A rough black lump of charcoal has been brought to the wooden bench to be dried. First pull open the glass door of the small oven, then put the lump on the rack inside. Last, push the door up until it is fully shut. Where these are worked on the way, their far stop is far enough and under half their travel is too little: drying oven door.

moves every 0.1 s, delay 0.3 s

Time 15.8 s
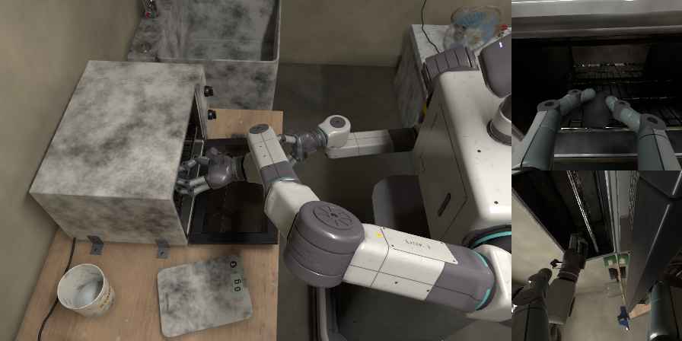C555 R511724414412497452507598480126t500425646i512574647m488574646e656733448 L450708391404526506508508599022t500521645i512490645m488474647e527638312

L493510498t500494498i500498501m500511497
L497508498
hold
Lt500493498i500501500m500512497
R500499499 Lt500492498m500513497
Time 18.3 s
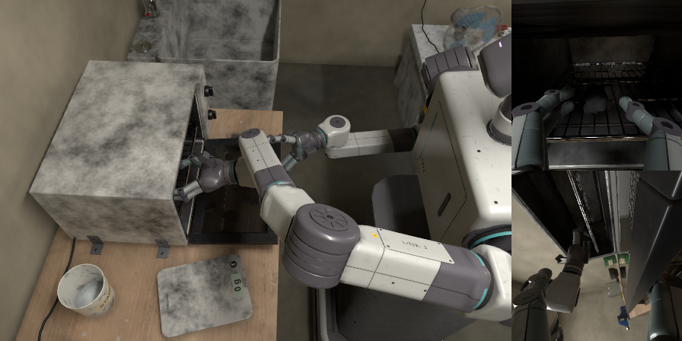C555 R510724414412497452507598480126t500425646i512574647m488574646e656734448 L450711390404526507509508599065t500541645i512459647m488459647e527641312

L552490478e505481488
L541490464e505481477
L529493452e505484466
L516493445e507484459
L509496442e510484456
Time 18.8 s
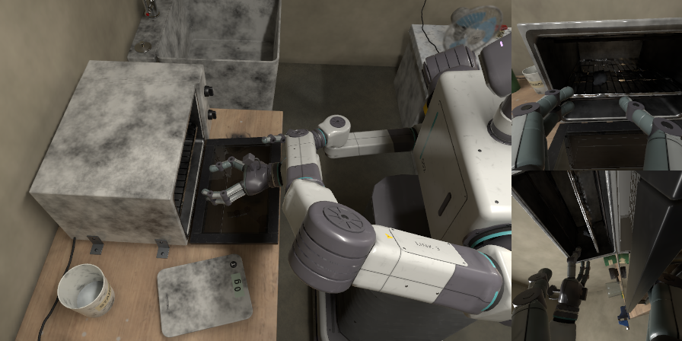C555 R511724414412497452507598480126t500425646i512574647m488574646e655733448 L477706383404526507509508599065t500541645i512459647m488459647e529632308

L506495440
L506497443
L505495446
L504496451e520489460
L504497462e517492470
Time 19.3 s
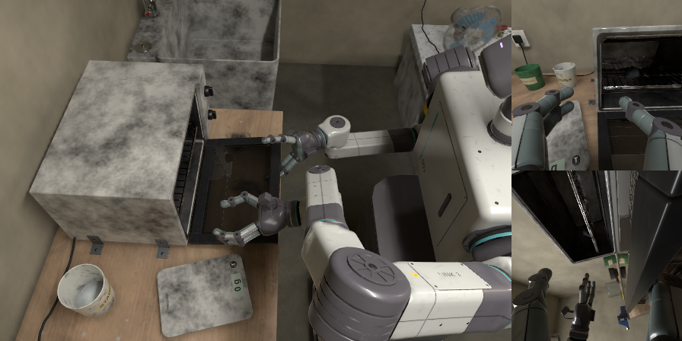C555 R510724414412497452507598480126t500425646i512574647m488574646e655734448 L483704355404526507509508599065t500541645i512459647m488459647e533623286

L503498474
L502498487
hold
hold
hold
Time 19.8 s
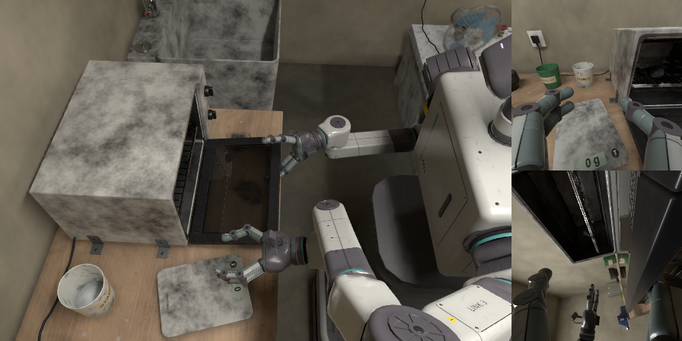C555 R511724413412497452507598480126t500425646i512574647m488574646e655734448 L484703334404526507509508599065t500541645i512459647m488459647e542619267

hold
R500493500500500498500
R498487500500500496500
R496482500500500495500e484487553
R496481500500500494500e478482559
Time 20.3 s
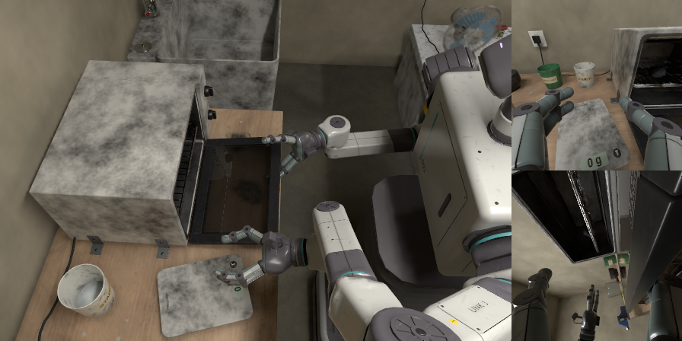C555 R510724414412497452508598480126t500425646i512574647m488574646e655734448 L484703334404526506509508599065t500541645i512459647m488459647e543619266

R495476499500500493500i500500499e474482553
R492475499500501492500e475497523
R488473500500501491500
R484472501500501489500i500499500
R478466501500501486500
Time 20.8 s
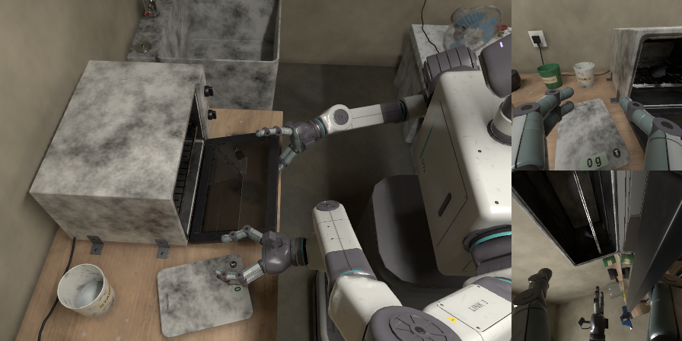C555 R508715413413506452518596480126t500425646i512574646m488574646e647727472 L484703334404526506509508599065t500541645i512459647m488459647e543619266

R471462502500502484500i500499501
R465460503500502483500
R463463502500502483500
R462467502500501484500m500498501
R460469501501501484500
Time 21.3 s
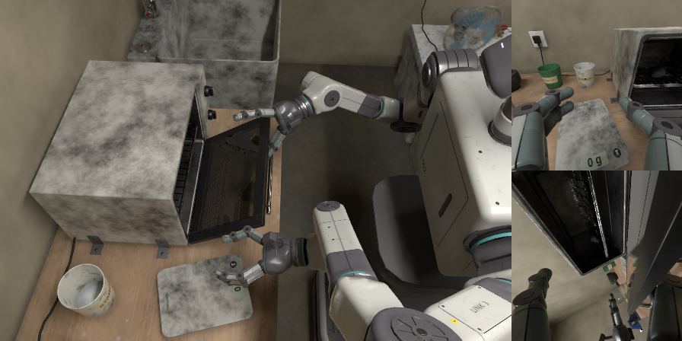C555 R496698414415526454539590479126t500425645i512574646m488575646e624736466 L485703334404526506509508599065t500541645i512459647m488459647e543619266

R457472501501501484500
R456476501501501485500m500497501
R459482501500500486500
R464486501500500489500m500497501e456470487
R470489501501501493500m500497501
